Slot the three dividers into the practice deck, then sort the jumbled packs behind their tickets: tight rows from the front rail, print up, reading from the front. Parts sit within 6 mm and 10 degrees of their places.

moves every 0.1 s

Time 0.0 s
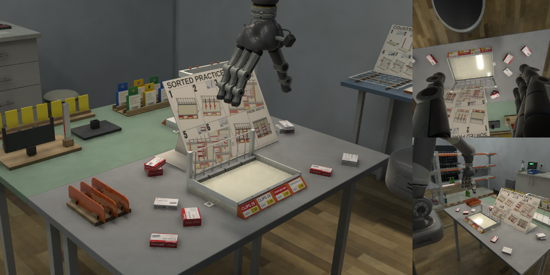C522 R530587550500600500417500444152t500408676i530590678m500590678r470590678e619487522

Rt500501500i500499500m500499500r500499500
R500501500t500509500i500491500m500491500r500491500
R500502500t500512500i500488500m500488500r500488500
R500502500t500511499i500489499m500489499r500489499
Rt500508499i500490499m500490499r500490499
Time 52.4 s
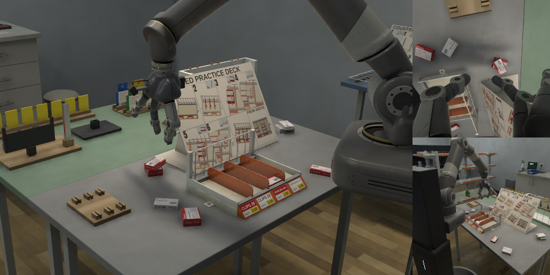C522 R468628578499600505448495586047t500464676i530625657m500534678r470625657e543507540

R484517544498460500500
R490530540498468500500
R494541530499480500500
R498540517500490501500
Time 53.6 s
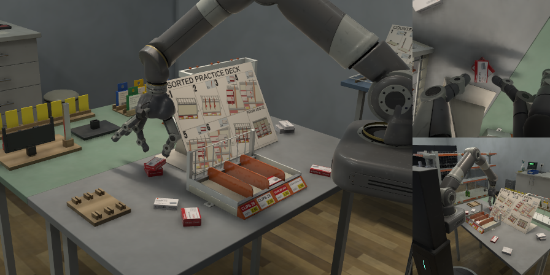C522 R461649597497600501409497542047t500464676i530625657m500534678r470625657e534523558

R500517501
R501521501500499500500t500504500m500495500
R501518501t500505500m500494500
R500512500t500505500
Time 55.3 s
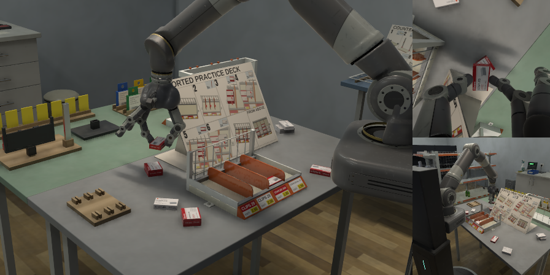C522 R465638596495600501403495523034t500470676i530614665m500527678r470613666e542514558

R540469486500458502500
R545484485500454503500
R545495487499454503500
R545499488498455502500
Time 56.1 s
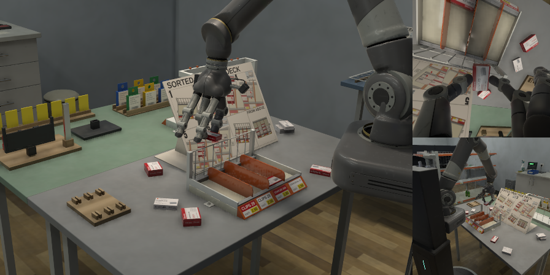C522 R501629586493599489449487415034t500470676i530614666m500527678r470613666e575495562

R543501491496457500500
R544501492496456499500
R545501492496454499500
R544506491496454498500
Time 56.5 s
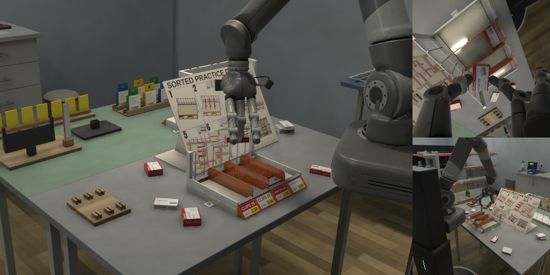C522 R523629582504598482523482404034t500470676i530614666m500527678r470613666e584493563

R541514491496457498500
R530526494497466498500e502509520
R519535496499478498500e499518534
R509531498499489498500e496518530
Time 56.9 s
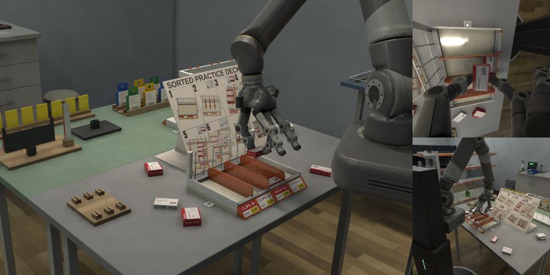C522 R537639579515597483566477429034t500470676i530614666m500527678r470613666e586496571

R502520499e494512517
R500510499
hold
hold
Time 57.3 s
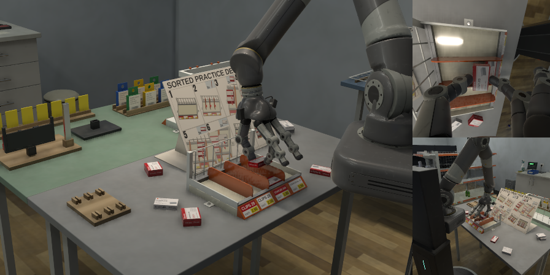C522 R537645579517597483568476431034t500470676i530614666m500527678r470613666e584500576

hold
hold
R499500499
R499503499500499500500
R500506499
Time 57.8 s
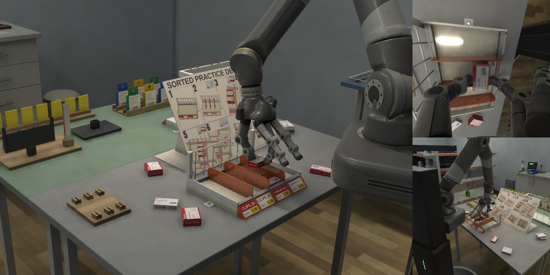C522 R537646579517597483569476431034t500470676i530614666m500527678r470613666e584500576

R500511500
R500516500
R500519500
R500518500
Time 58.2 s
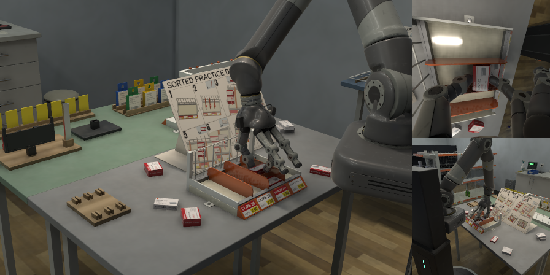C522 R537652579517597483569476431034t500470676i530614666m500527678r470613666e581504580

R500513500
R500508500m500497500
Rt500501500m500499500
Rt500499500m500501500
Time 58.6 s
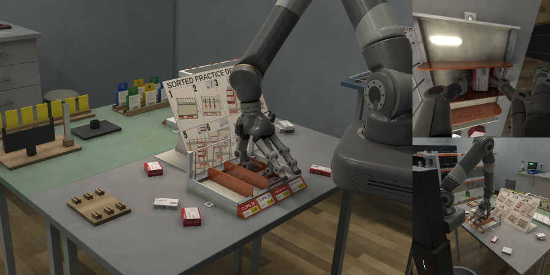C522 R537656579517597483569476431034t500470676i530614666m500527678r470613666e579506583

Rt500497500m500502500
Rm500502500
Ri500501499m500503500r500501499
Ri500506496r500506496
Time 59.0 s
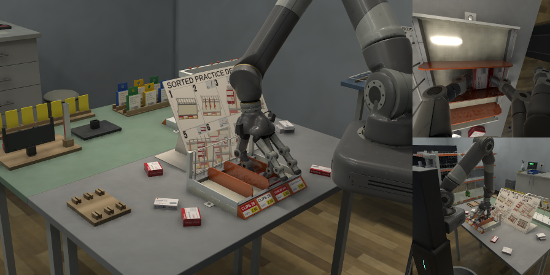C522 R537656579517597483569476431038t500467676i530614666m500529679r470613666e579506582

Ri500508494r500509494
Ri500508493r500509493
Ri500505495
R501500499r500504497
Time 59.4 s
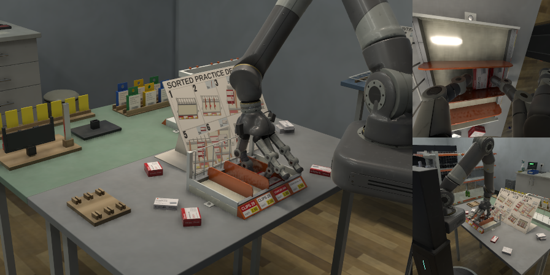C522 R537656579517597483569476431041t500467676i530622659m500531679r470621661e579506582

R503500497i500503498r500505496
R503500496r500503497
R503500497r500501499
R502500498r500501499
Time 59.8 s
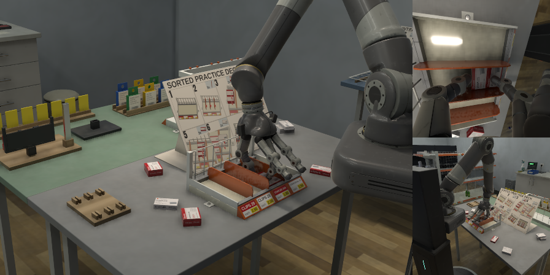C522 R538656578517597483569477431041t500467676i530625657m500531679r470623658e579505582

hold
hold
R499499501
R498496503
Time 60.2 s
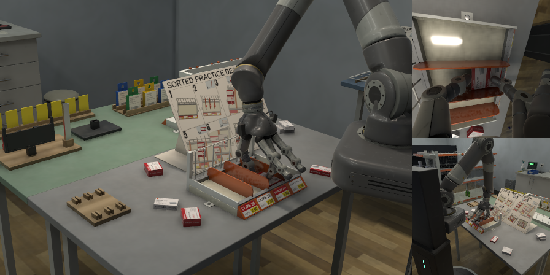C522 R539656578517597483569476431041t500466676i530625657m500531679r470623658e579505582

R498489502
R496480499500502501500
R486470494501505501500
R473466490502509501500t500497500m500503499
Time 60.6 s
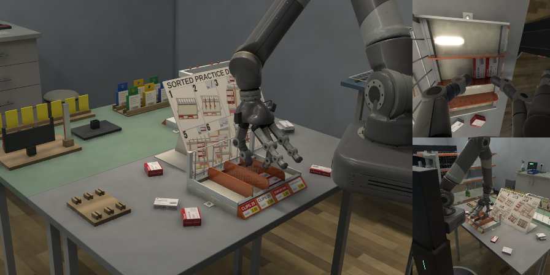C522 R534645576514598484565478427042t500466676i530625657m500531679r470623658e582501577

R458476482502515502500
R448489473503520503500t500498500m500503500
R446498466504522503500
R447500461505522502500
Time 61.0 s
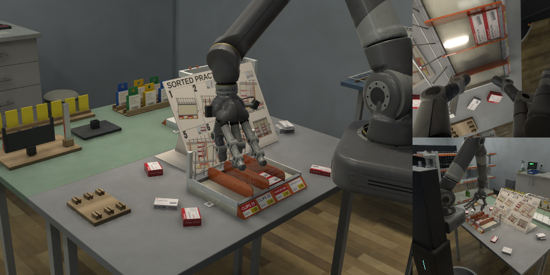C522 R512641564507599486541485410047t500464676i530625657m500534678r470623658e575499569

R446500461505522502500
R444500465505522502500
R441502472506522502500
R441505480506521502500
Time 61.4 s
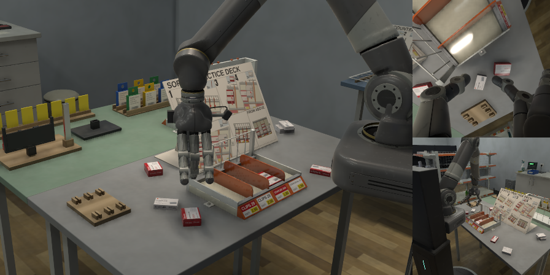C522 R487641550501600493508493401047t500464676i530625657m500534678r470623658e558502560

R450517487504517501500
R464528493503512501500
R481528498502506501500
R493521499
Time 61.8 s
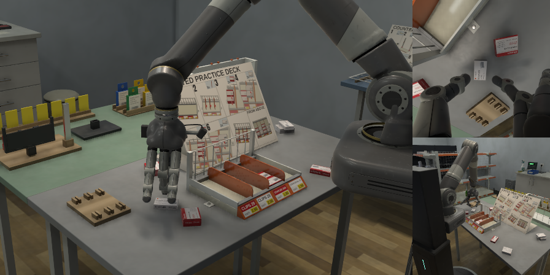C522 R473651547501600497493497400047t500464676i530625657m500534678r470623658e543512556

R500512501
hold
hold
R500500500
R500501500
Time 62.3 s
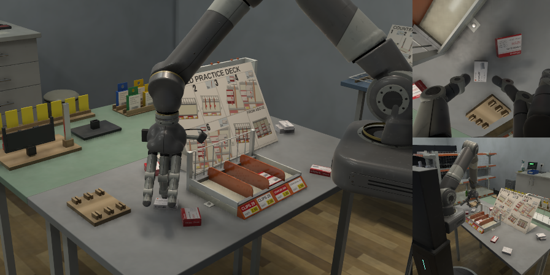C522 R473653547500600497493497400047t500464676i530625657m500534678r470623658e542513556

R500504500
R500509500
R500517501
R500522501t500504500m500495500
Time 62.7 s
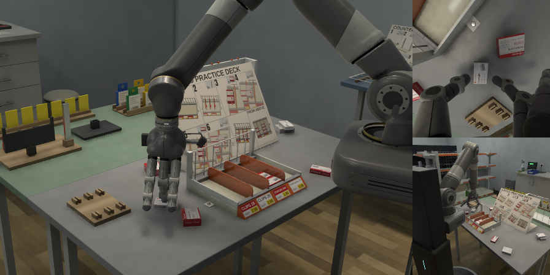C522 R473658547500600497493497400047t500464676i530625657m500534678r470623658e540516556

R499518501t500505500
R500511500m500495500
R500505500t500505500m500495500
Rt500505500m500495500
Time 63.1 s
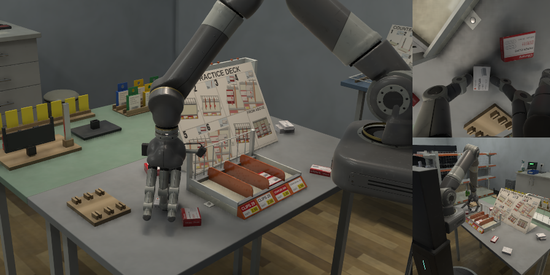C522 R473663547500600497493497400038t500468676i530625657m500529678r470623658e537519557

R500500500m500495500
Rt500501500m500497499r500501499
Rt500501499i500498502m500496498r500499501
Ri500496504r500497502
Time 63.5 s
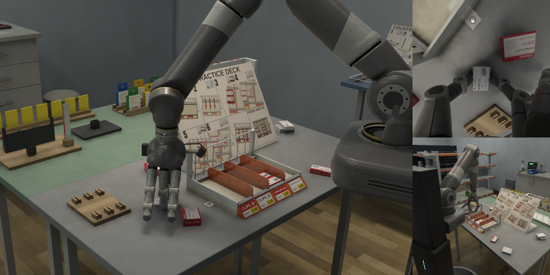C522 R473664547500600497493497400034t500470676i530624658m500527678r470622659e537519557

R500499500t500502499i500495504r500497503
R500492500r500497502
R501481500i500497503m500497500r500495504
R509466501i500495504
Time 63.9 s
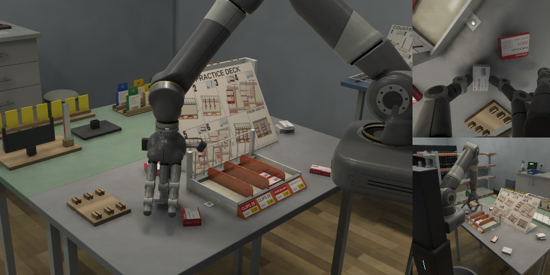C522 R473660547500600497493497400034t500470676i530619662m500527678r470618662e539517557

R519456503500498500500r500495503
R535461506499493500500i500497502
R548473509498489500500
R555487514497486499500i500499501r500500501
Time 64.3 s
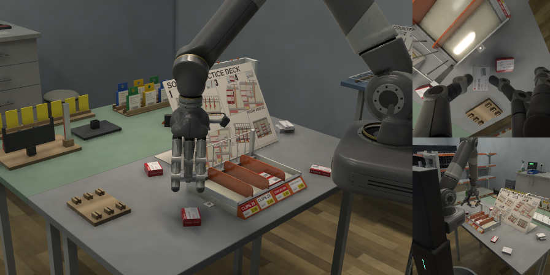C522 R490643550499600496506496400034t500470676i530615665m500527678r470613666e556503557

R558496518496483499500
R558500521495482498500
R558501524496482498500i500501499r500502498
R556501527496481498500i500502498r500504497
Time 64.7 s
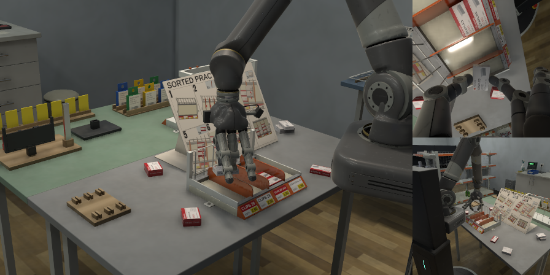C522 R516643560502600491533490406034t500470676i530614665m500527678r470614666e573496563

R555500529496481498500
R554500531497482497500i500499501
R552501531497483497500
R551501531497483497500
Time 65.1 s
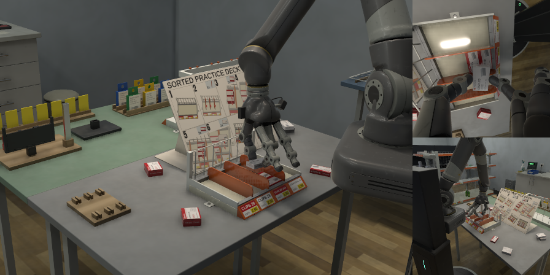C522 R539643574508599487557485419034t500470676i530615665m500527678r470618663e587494567

R550501531497484497500i500500499
R543502526498488498500e523501509
R532504520499493498500e521504513
R519506512500497498500i500499501e514505513
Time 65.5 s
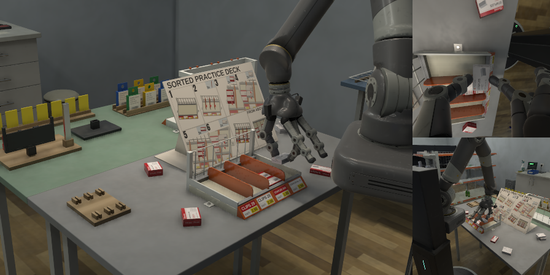C522 R556644584513598486569481430034t500470676i530615664m500527678r470618663e598494572

R508506505e506505510
R502504501e501503505
hold
hold
hold
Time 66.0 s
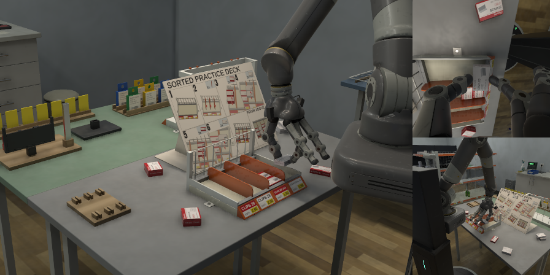C522 R557645585513598486569481430034t500470676i530613666m500527678r470618663e600496574

R499503500
R499506501500500501500e503505509
R500512501e505510516
R501516500e500512518
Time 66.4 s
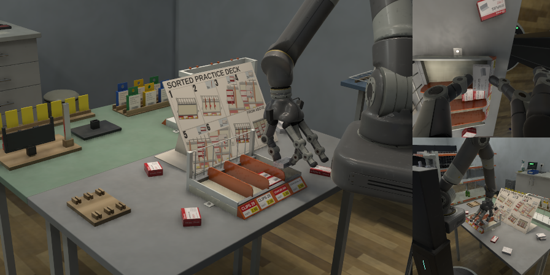C522 R557648585513598486569481430034t500470676i530613666m500527678r470618663e600498578

R500518500
R499517500
R500513500
R500508500m500497499
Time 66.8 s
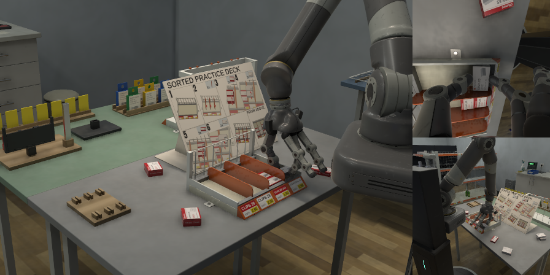C522 R557656585513598486569481430034t500470676i530613666m500527678r470618663e598503585

Rt500501500m500499500
R500501499t500499500m500501500
Rt500498500m500502500
R500500500t500497500m500503500
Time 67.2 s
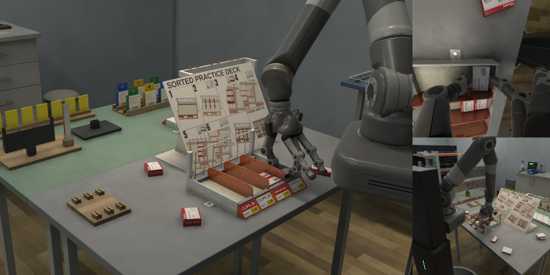C522 R557657585513598486569481430036t500469676i530613666m500528678r470618663e597503585

hold
Rt500499500i500501499m500503500
Ri500506496r500503497
Ri500509493r500505496
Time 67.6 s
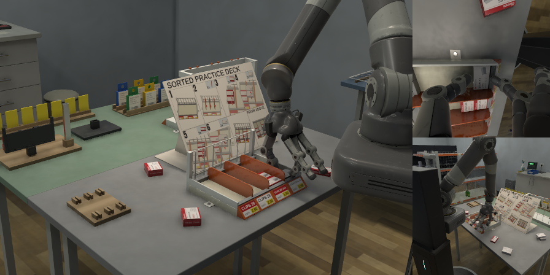C522 R557657585513598486569481430041t500467676i530617664m500531678r470618663e597503585

R500500499i500508493
R501500498i500505496
R502500498i500505496r500505496
R503499497
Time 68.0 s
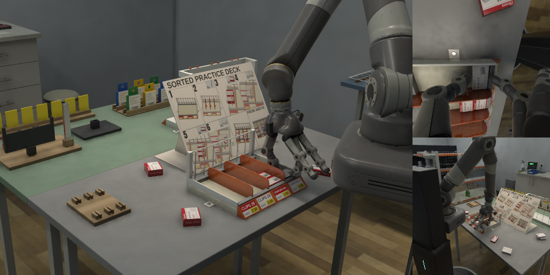C522 R557657584513598486569481430041t500467676i530622660m500531678r470622659e597503585

R503499497r500503497
R502500498
Ri500501499
R501500499
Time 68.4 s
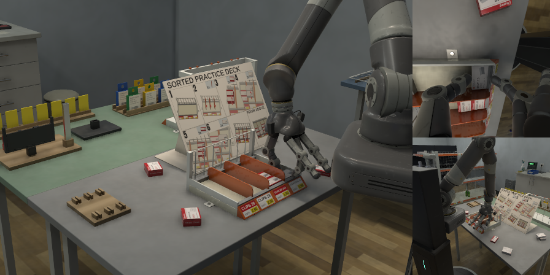C522 R558657584513598486569481430041t500467676i530624658m500531678r470624657e597503584

hold
hold
R498499502
R497497503
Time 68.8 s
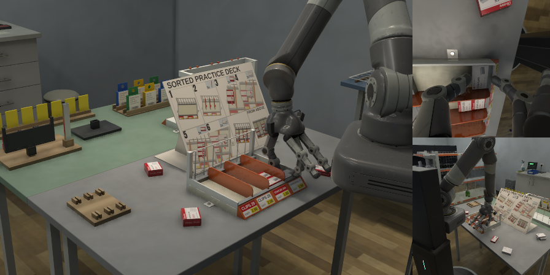C522 R558656584513598486569481430041t500467676i530625657m500531678r470625657e597503584

R498492502500501500500
R501486501500503500500
R506482504501511500500
R512482509501522501500t500496500m500504500
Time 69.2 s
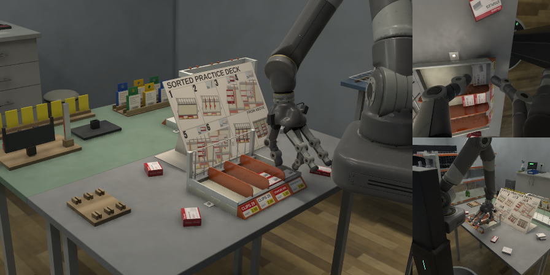C522 R558651585512598486563482425041t500467676i530625657m500531678r470625657e601499580

R523489517502534501500t500492500m500508500
R533496524502543501500t500492500
R539499528502547501500
R541500530503548500500
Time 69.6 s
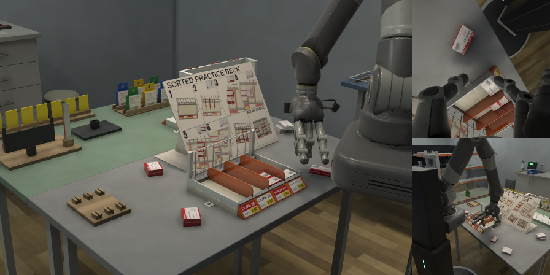C522 R574648596499599486498486401056t500459676i530625657m500539678r470625657e611495573

R542500530503548499500
R542500530503548499500
R542500530503548498500
R542500529503548497500
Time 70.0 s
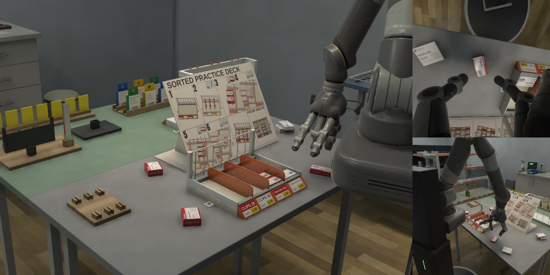C522 R592648610493599493430490429057t500459676i530625657m500539678r470625657e617494570

R543500527502548497500
R543500525502547497500
R542500525501547497500
R539500525500545496500
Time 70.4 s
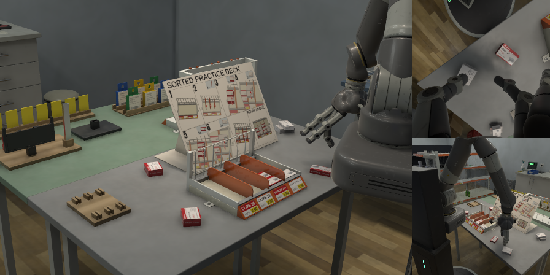C522 R611648622494600499400494495057t500459676i530625657m500539678r470625657e619494571

R531504521500538497500
R521508514500528497500
R511511507500515498500
R503511502500505499500
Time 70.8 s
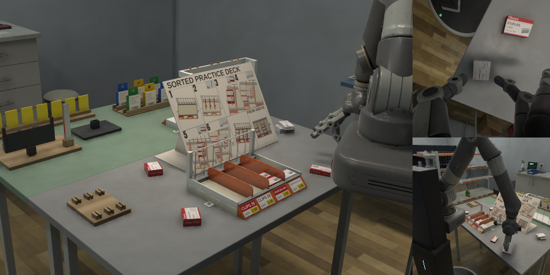C522 R619652628497600500405497531057t500459676i530625657m500539678r470625657e618497576

hold
R499502500
R499500500501500500500
hold
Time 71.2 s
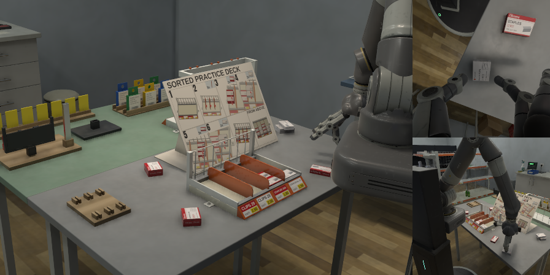C522 R619653628497600501405497531057t500459676i530625657m500539678r470625657e618498577

R500500499500500500500
hold
hold
R500504500
R500509500
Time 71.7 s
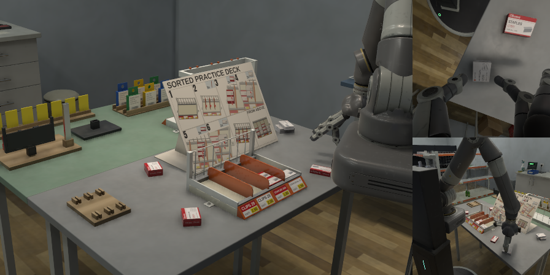C522 R619654628497600501405497531057t500459676i530625657m500539678r470625657e618499578

R499516500
R499521500500501499500t500504500m500495500
R500518500t500505500
R499512500500500500500m500494500
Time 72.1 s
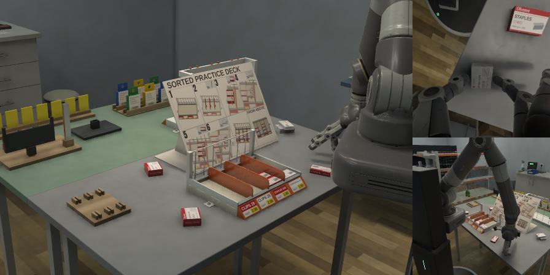C522 R618662628498600500405498532050t500462676i530625657m500535678r470625657e618503584

Rt500505500m500494500
Rt500505500m500494500
R500500500t500505500m500499500
Rt500502500i500499501m500496499r500499501
Ri500496504m500495498r500495505
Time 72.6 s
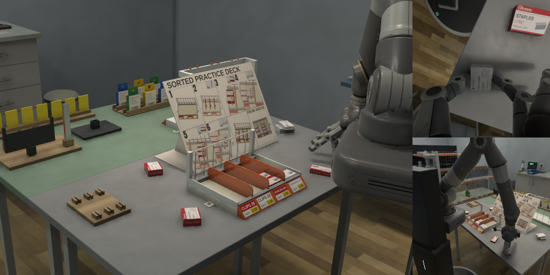C522 R618663628498600501405498532045t500465676i530624657m500533679r470624657e619504585

Ri500495505r500493506
R500499500t500501499
R500491500m500496499
R499481499500499500500t500502499i500498501r500496503
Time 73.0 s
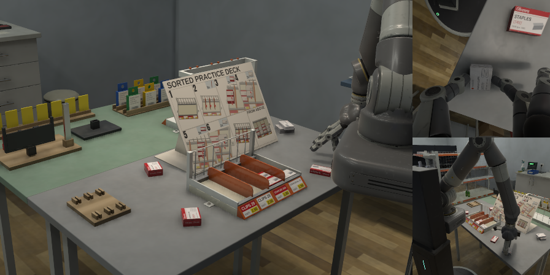C522 R618660628498600501405498531045t500464676i530619662m500532678r470618663e618503584

R492467494500493500500
R483458488500485501500i500497502r500496503
R470465479500474501500i500495503
R458478471500464502500
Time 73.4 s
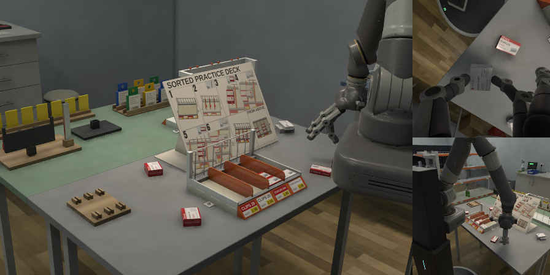C522 R608645620497600501400497501045t500464676i530614665m500532678r470614666e616493569

R451490467499458502500
R449497465499456502500
R448500464498456502500
R449500464498456502500
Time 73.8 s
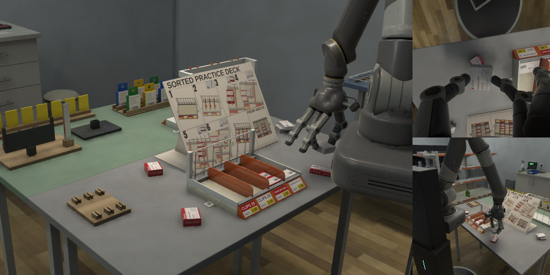C522 R586643605496600496421494439045t500464676i530612666m500532678r470614666e611489562

R448500464498455502500
R449500463498455502500
R449500463497456502500
R449501462497456502500
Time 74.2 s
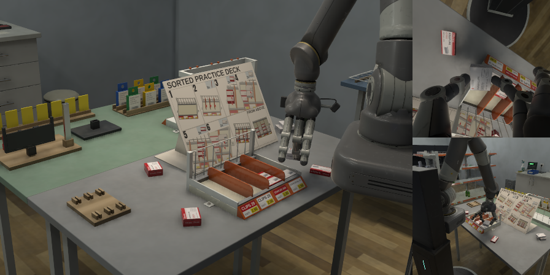C522 R564643588499600491478491403045t500464676i530612666m500532678r470614666e604489561

R450501461497456501500
R451500460498456501500
R452500460498457500500
R453500462497459500500
